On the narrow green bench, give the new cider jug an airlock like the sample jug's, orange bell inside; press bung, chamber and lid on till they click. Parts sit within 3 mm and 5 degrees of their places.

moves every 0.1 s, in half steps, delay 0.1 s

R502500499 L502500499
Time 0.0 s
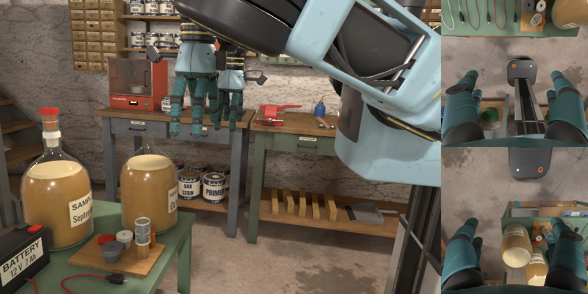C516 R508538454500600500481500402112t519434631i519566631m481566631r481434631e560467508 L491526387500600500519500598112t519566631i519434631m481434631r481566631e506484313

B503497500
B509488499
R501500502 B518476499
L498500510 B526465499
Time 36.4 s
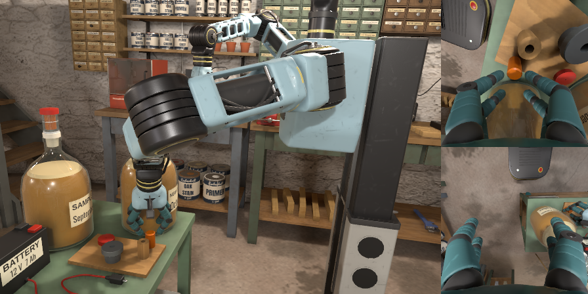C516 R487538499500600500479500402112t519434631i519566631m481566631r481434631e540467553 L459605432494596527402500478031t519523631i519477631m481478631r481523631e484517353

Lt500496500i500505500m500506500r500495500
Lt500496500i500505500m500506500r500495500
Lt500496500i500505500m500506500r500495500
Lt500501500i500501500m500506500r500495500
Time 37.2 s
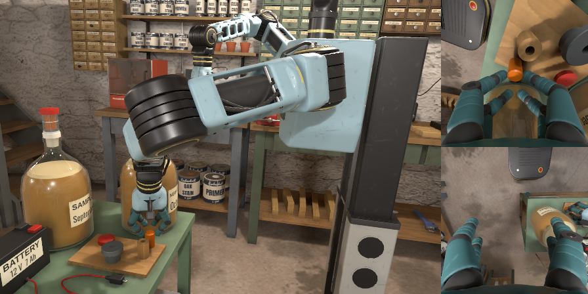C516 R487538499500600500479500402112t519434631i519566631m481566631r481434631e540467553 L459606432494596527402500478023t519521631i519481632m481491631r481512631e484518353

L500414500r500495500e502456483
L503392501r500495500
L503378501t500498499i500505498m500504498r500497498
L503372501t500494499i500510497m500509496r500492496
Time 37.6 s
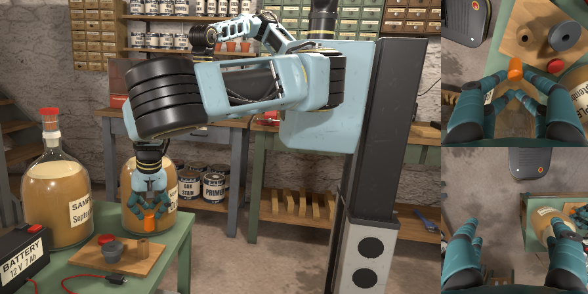C516 R487538499500600500479500402112t519434631i519566631m481566631r481434631e540468553 L459591432493596527403500478023t519521631i519481632m481494632r481508632e485512350

L502370499499494498500t500491498i500514495m500514493r500488494
L502370499499486498500t500491497i500514495m500514493r500487494
L503370501499482498500e510450488
L503370501500480500500e507450496
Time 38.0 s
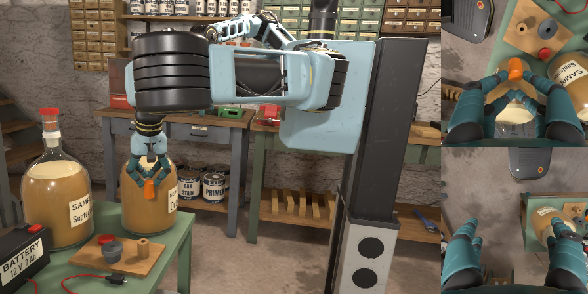C516 R487538499500600500479500402112t519434631i519566631m481566631r481434631e540468553 L459569432492596526404500473019t519519631i519483631m481496631r481508631e487504346

L501370502500480500500e506448499
L502370504500478500500
L500372509499474498500
L497374520499470498500
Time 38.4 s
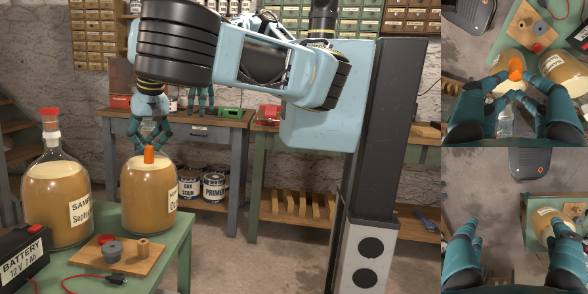C516 R487538499500600500479500402112t519434631i519566631m481566631r481434631e540467553 L459546432488596525408499461019t519519630i519483631m481496631r481508631e488495345

L493380538501470497500
L487388557502470499500
L481406580500474500500e472442587
L475428597500476500500e469446605
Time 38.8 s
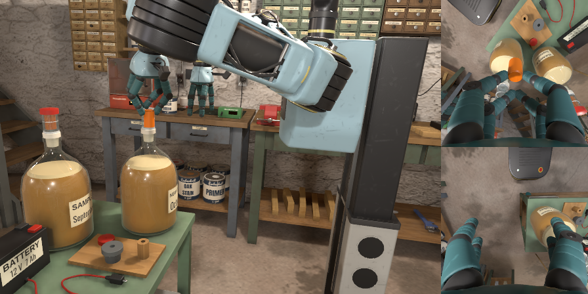C516 R487538499500600500479500402112t519434631i519566631m481566631r481434631e540467553 L457526439485596523417500445019t519519630i519483631m481496631r481508631e486486352

L471454611500480500500
L470474613501482502500
L475490597501484502500
L482498573502488504500
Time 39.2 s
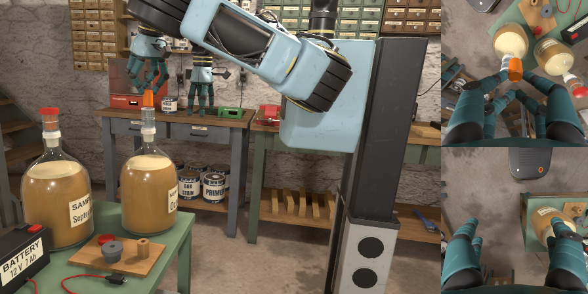C516 R487538500500600500479500402112t519434631i519566631m481566631r481434631e540467553 L452518458483597520424500435019t519519630i519483631m481496631r481508631e481478371

L490500541
L496500518
hold
hold
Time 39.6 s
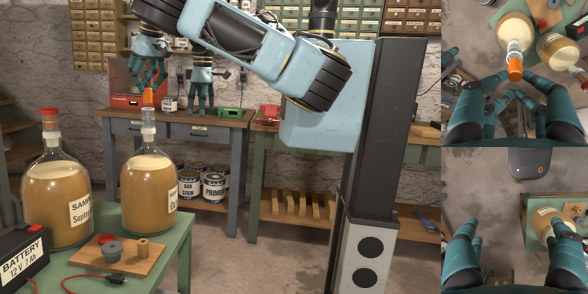C516 R487538500500600500479500402112t519434631i519566631m481566631r481434631e540467553 L450518466481596520427500432019t519519630i519483631m481496631r481508631e480477381

hold
hold
L502512499502500499500
L502524499
L502532499
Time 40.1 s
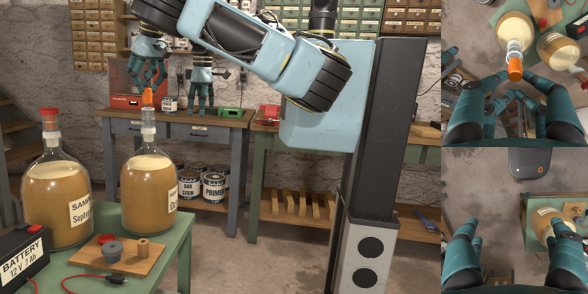C516 R487538500500600500479500402112t519434631i519566631m481566631r481434631e540467553 L450518466481596520427500432019t519519630i519483631m481496631r481508631e480477381

L502530499
L502530499
L502528499
L504528498
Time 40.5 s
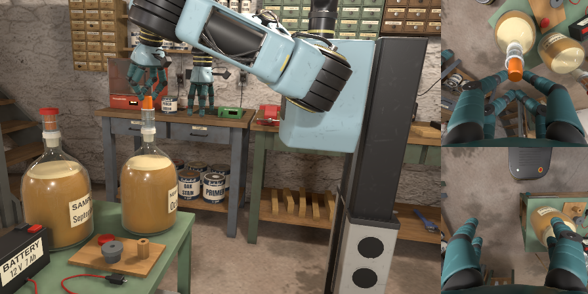C516 R487538500500600500479500402112t519434631i519566631m481566631r481434631e540467553 L450524466482596521427501432019t519519630i519483631m481496631r481508631e479480381

L504526498
L504518498
hold
hold
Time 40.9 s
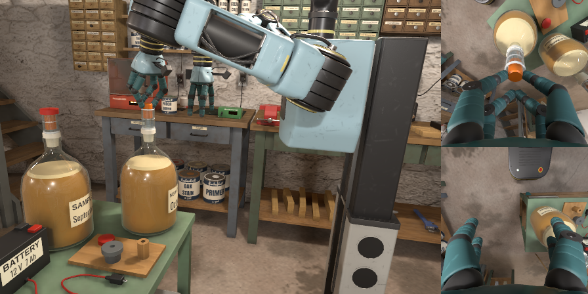C516 R487538500500600500479500402112t519434631i519566631m481566631r481434631e540467553 L450529466482596521427501432019t519519630i519483631m481496631r481508631e478482380

hold
Lt500496499i500507498m500507497r500493497
Lt500499500i500499500m500501500r500501500
Lt500502500i500498500m500498500r500502500
Lt500504500i500496500m500496500r500504500
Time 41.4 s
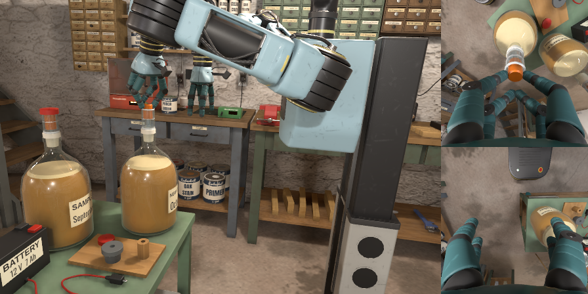C516 R487538500500600500479500402112t519434631i519566631m481566631r481434631e540467553 L450529466482596521427501432021t519520631i519482631m481496632r481509631e478482380

Lt500511500i500490500m500484500r500515500
Lt500520500i500479500m500472500r500524500
Lt500513501i500483500
Lt500504500i500492500
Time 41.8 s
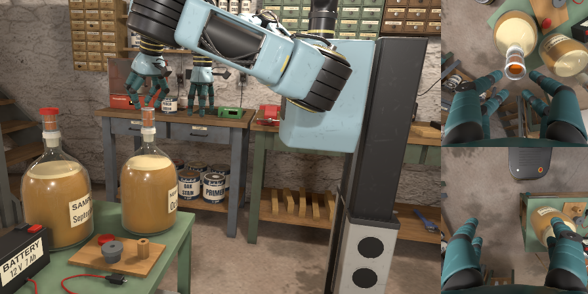C516 R487538500500600500479500402112t519434631i519566631m481566631r481434631e540467553 L450529466482596521427501432049t519534631i519470631m481477632r481525632e478482380

Lt500497500
hold
Li500501500
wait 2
L495482487
L486468469497498499500
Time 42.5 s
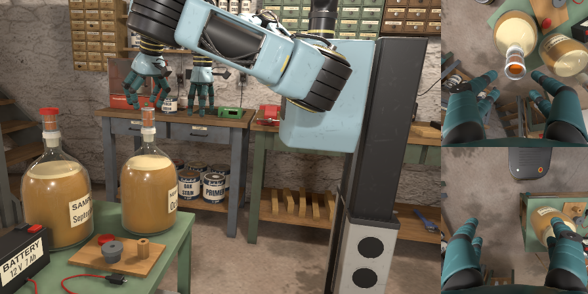C516 R487538500500600500479500402112t519434631i519566631m481566631r481434631e540467553 L450529466482596521427501432052t519534631i519465631m481466631r481534631e478482380

L470468439496498497500
L456482413493496495500
L443496392492496493500
L439508385491496491500
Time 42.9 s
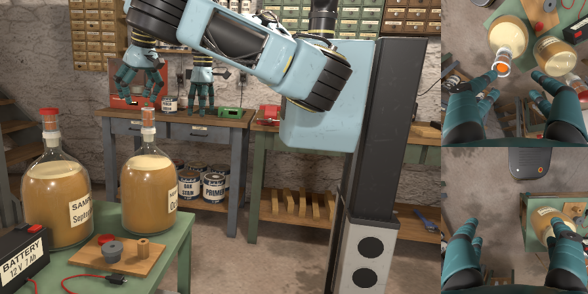C516 R488538500500600500479500402112t519434631i519566631m481566631r481434631e540467553 L445524458483597519427500431052t519534631i519465631m481466631r481534631e479481375

L443530388490496490500
L448554398488494490500
L460584421488494490500
L473608449488494490500e492536493
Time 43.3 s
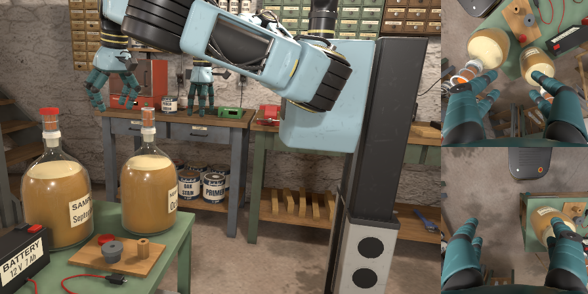C516 R487538499500600500479500402112t519434631i519566631m481566631r481434631e540467553 L435528438488598513429501429052t519534631i519465631m481466631r481534631e480485366

L486624474488494490500
L496630488488494490500
L501632497491494491500
L502634499492496493500
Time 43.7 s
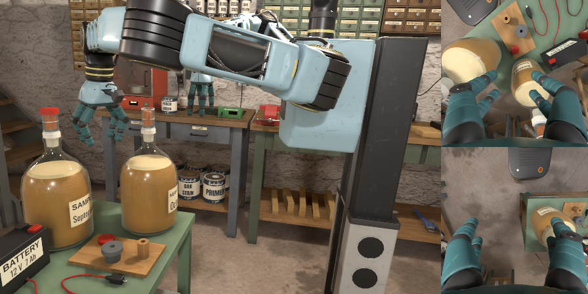C516 R487538499500600500479500402112t519434631i519566631m481566631r481434631e540467553 L431549432494600506432500427052t519534631i519465631m481466631r481534631e478492366

L503634501494496492500
L503634501494496494500
L503634501495496496500
L502632499
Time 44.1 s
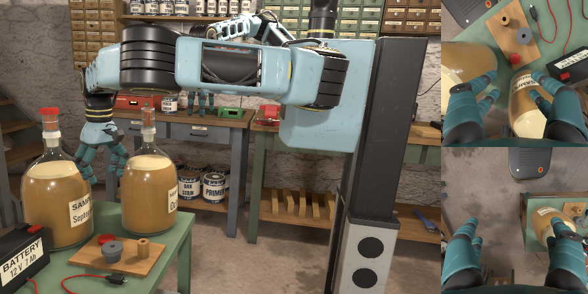C516 R487538499500600500479500402112t519434631i519566631m481566631r481434631e540467553 L431573432500600501434501425052t519534631i519465631m481466631r481534631e476502370

L503630501
L504622500
L504596500
L502568499
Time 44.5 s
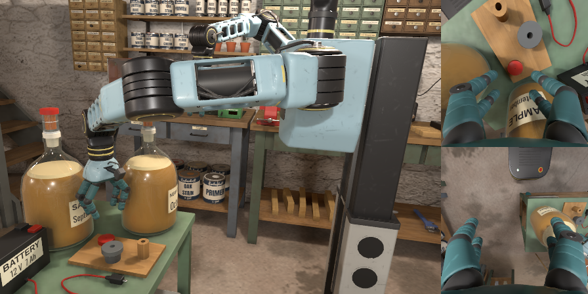C516 R487538499500600500479500402112t519434631i519566631m481566631r481434631e540467553 L431596432501600499435500424052t519534631i519465631m481466631r481534631e475513376

L502536499
hold
hold
hold
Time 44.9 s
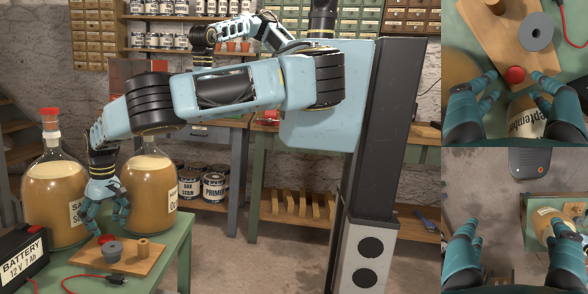C516 R487538499500600500479500402112t519434631i519566631m481566631r481434631e540467553 L431605432500600500434500425052t519534631i519465631m481466631r481534631e476518378

L500514500t500495500i500505500m500505500r500495500
L499530498
L501542497t500495500i500505500m500505500r500495500
L503544496t500495500i500505500m500506500r500495500
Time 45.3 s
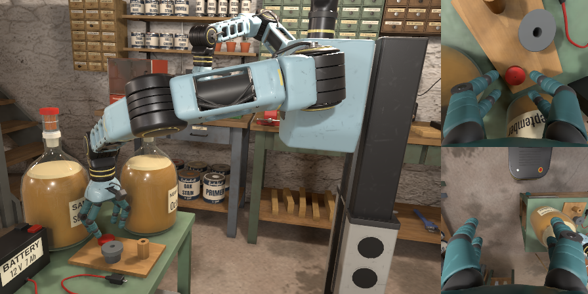C516 R487538499500600500479500402112t519434631i519566631m481566631r481434631e540467553 L431607432500600500435500424046t519530631i519468631m481469632r481531631e476519378

L502536499t500495500i500505500m500506500r500495500
L502526499t500495500i500505500m500506500r500495500
L502512499t500495500i500505500m500506500r500494500
Lt500495500i500505500m500506500r500494500
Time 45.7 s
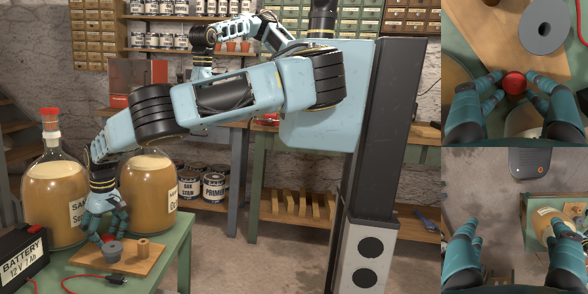C516 R487538499500600500479500402112t519434631i519566631m481566631r481434631e540467553 L431614431500600500435500424035t519525631i519474631m481475632r481526631e476523381

Lt500495500i500505500m500501500
Lt500495500i500505500m500501499r500494500
Lt500495500i500505500r500494500
L503498496t500499500i500506500m500501499
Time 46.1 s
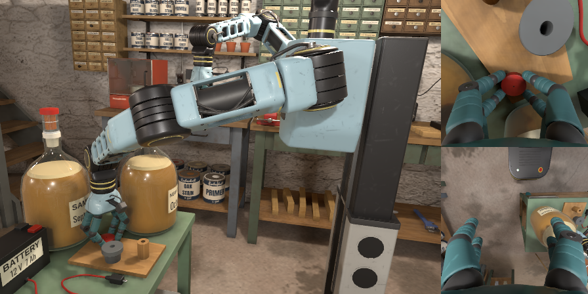C516 R488538500500600500479500402112t519434631i519566631m481566631r481434631e540467553 L431614431500600500435500424025t519519631i519478631m481476632r481522631e476523381

L504476498t500499499i500502499m500502499r500498499
L502446499t500492497i500513496m500514496r500488496e492464486
L502406499t500485493i500522490m500524491r500478490
L504380498t500481492i500529486m500530487r500471486
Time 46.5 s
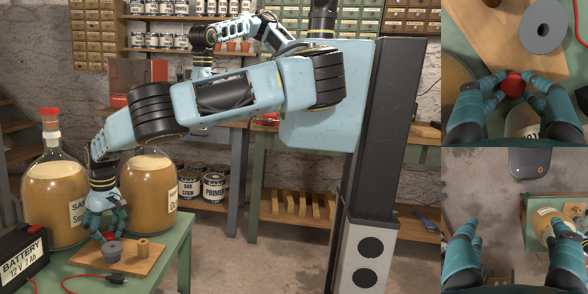C516 R487538500500600500479500402112t519434631i519566631m481566631r481434631e540467553 L431611431500600500434500424021t519517631i519480631m481477631r481519631e476521379

L504364498
L502360499m500527488
L502358499
L502358499t499484493
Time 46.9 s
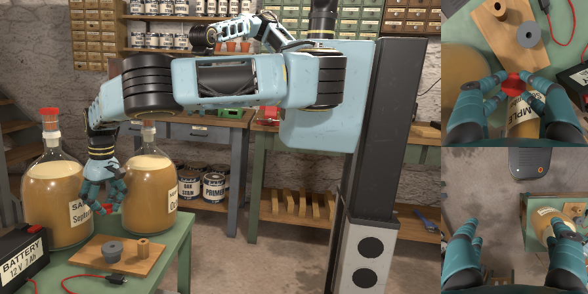C516 R488538499500600500479500402112t519434631i519566631m481566631r481434631e540467553 L431589431499600500434500424016t520514630i519482630m481480630r481517631e475509373

L502358499
L502358499
L502358499
L503360501
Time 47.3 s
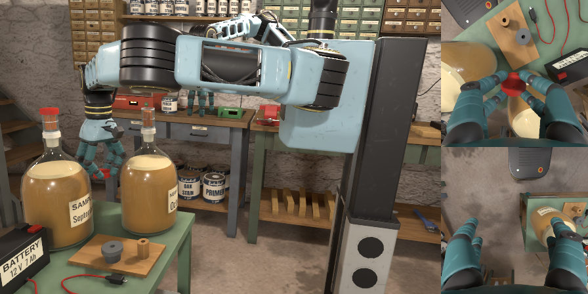C516 R487538499500600500479500402112t519434631i519566631m481566631r481434631e540467553 L431565431499600500435500424016t520514630i519482630m481480630r481517631e476499370

L508360507
L514364518e508440523
L528372535
L542386557
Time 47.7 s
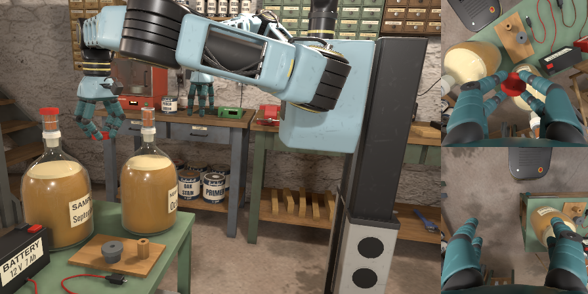C516 R487538499500600500479500402112t519434631i519566631m481566631r481434631e540467553 L431541432500600500435500424016t520514630i519482630m481480630r481517631e478489371

L557412578
L567438596
L574466606
L574486606
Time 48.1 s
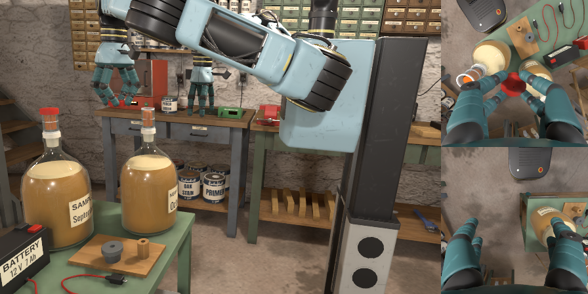C516 R487538499500600500479500402112t519434631i519566631m481566631r481434631e540467553 L440524444500600500435500424016t520514630i519482630m481480630r481517631e479481379

L565498588
L548502565
L528510535
L514518513
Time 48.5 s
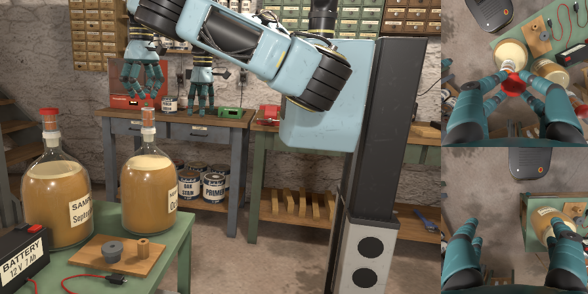C516 R487538500500600500479500402112t519434631i519566631m481566631r481434631e540467553 L451523461500600499435499424016t520514630i519482630m481480630r481517631e479479390

L505518502
L503512496
hold
L501502497
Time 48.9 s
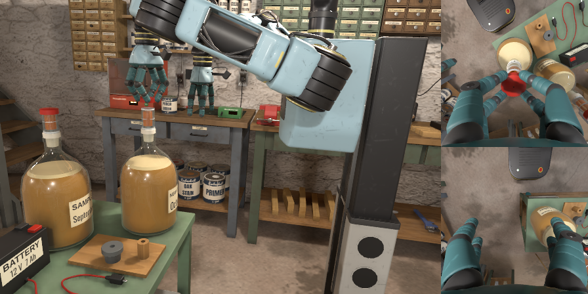C516 R487538500500600500479500402112t519434631i519566631m481566631r481434631e540467553 L452526463500600500435500424016t520514630i519482630m481480630r481517631e479480391

L502500499
Lt498485494i501527487m501527488r501473486
hold
hold
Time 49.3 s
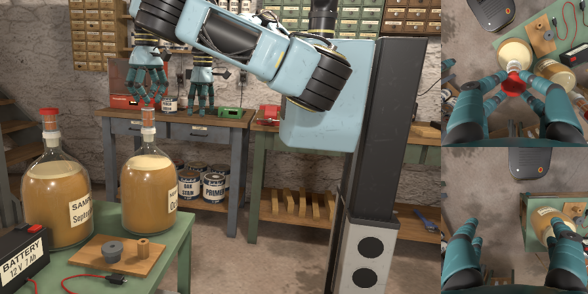C516 R487538500500600500479500402112t519434631i519566631m481566631r481434631e540467553 L452526463500600500434500424017t519514630i519482630m481480630r481517631e479480391

hold
L503500496
Li501527487m501527488r501473487
Li501527487m501527488r501473487
L503498496i501527487m501527488r501473487
Li501527487m501527488r501473487
Li501527487m501527488r501473487
Li501527487m501527488r501473487
L503504496i501527487m501527488r501473487
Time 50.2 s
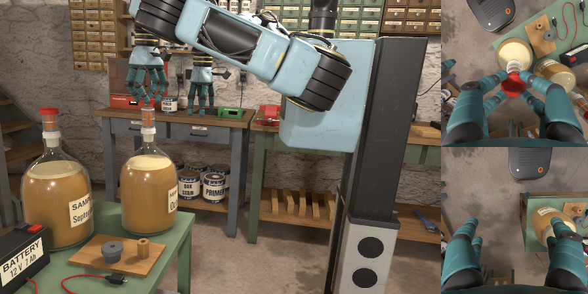C516 R487538500500600500479500402112t519434631i519566631m481566631r481434631e540467553 L453526463500600500434500424017t519515630i519482630m481480631r481517631e479480391

L503512496i501527487m501527488r501473487
L502518495i501527487m501527488r501473487
L503518496i501527487m501527488r501473487
L503516496i501527487m501527488r501473487
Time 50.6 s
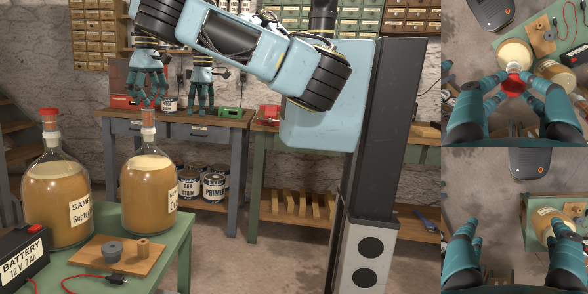C516 R487538500500600500479500402112t519434631i519566631m481566631r481434631e540467553 L453528462500600500434500424017t519515630i519482630m481480631r481517631e478480390

L504514498i501527487m501527488r501473487
L501516497i501527487m501527488r501473486
L502518499i501527487m501527488r501473486
L502520499i501527487m501527488r501473487
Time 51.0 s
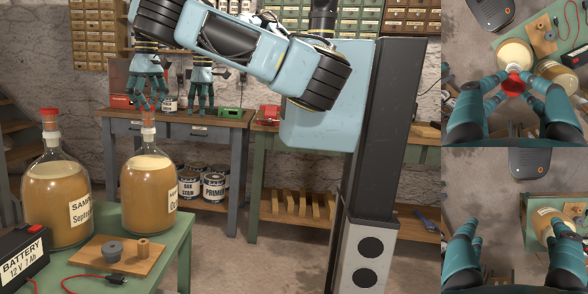C516 R487538500500600500479500402112t519434631i519566631m481566631r481434631e540467553 L453531462500600500434500424017t519515630i519482630m481480631r481517630e478482390

L504520498i501527487m501527488r501473487
L503520496i501527487m501527488r501473487
L501518497i501527487m502527488r501473487
Lt500483493
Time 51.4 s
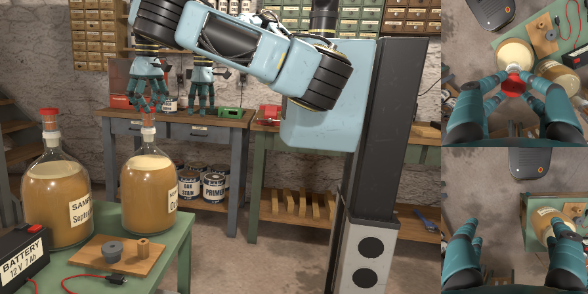C516 R488538500500600500479500402112t519434631i519566631m481566631r481434631e540467553 L453532462500600500435500424017t519515630i519482630m481480630r481517630e478482390

hold
hold
L501510497
L501504497
L501498497
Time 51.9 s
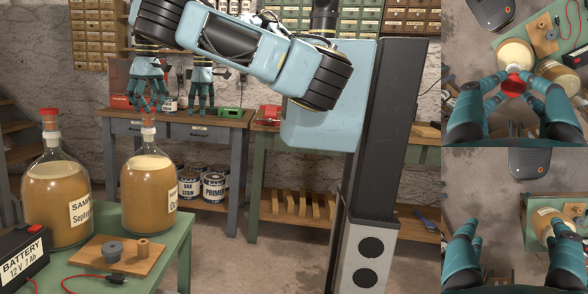C516 R488538500500600500479500402112t519434631i519566631m481566631r481434631e540467553 L453532462500600500434500424016t520514630i519482630m481480630r481517630e478483390

L501494497
L501492497
hold
L503494496
hold
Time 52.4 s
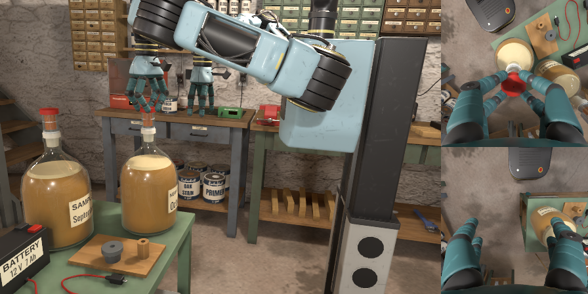C516 R487538500500600500479500402112t519434631i519566631m481566631r481434631e540467553 L453532462500600500434500425016t520514630i519482630m481480630r481517630e478482390

hold
L503498496t499488495i500521491m500521492r500479491
L503502496t500496499i500507498m500507498r500493498
Lt500501500i500499500m500499500r500501500
Lt500503500i500497500m500497500r500503500
L501502497t500505500i500496500m500496500r500505500
Lt499520501i500483500m500483500r500517500
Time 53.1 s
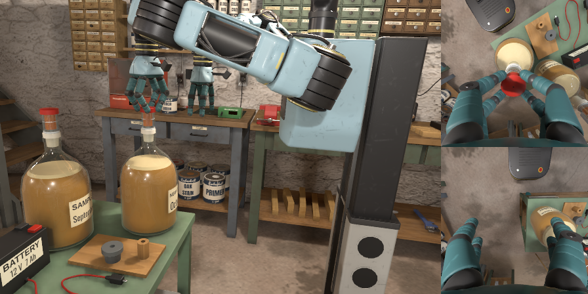C516 R488538500500600500479500402112t519434631i519566631m481566631r481434631e540467553 L453532462500600500434500424021t520516630i519479631m481477631r481520631e478482390

Lt499533500i500468499m500468499r500533499
Lt499531500i500468499m500468499r500530499
Li500481499m500482499r500520499
Li500493500m500495500r500508500
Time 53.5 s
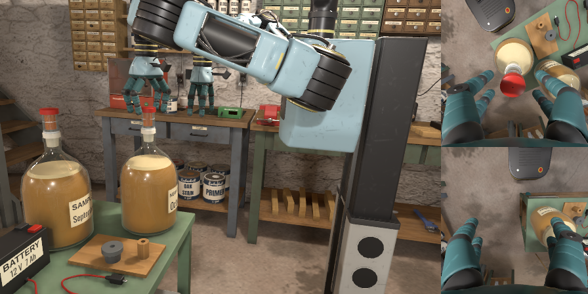C516 R487538500500600500479500402112t519434631i519566631m481566631r481434631e540467553 L452532462500600500434500424076t519546631i519454631m481452631r481545631e478482390

hold
L504494498
L504474498
L503450494
